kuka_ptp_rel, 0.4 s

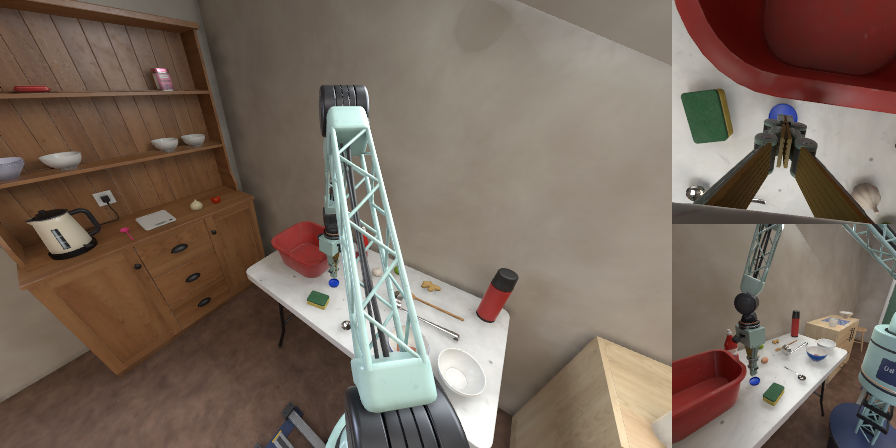R joints 44 52 107 0 21 -45, 561 -521 813, -1 1 -100, 0 -100 -1, 0. Torso joints 181. Base. Camera 35 139 1633, 52 -67 -53, -79 -61 0

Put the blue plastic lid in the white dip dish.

PTP_REL {A1 -0.04, A2 1.91, A3 -0.44, A4 0.04, A5 -1.48, A6 0.01}
GRIP(0.3)
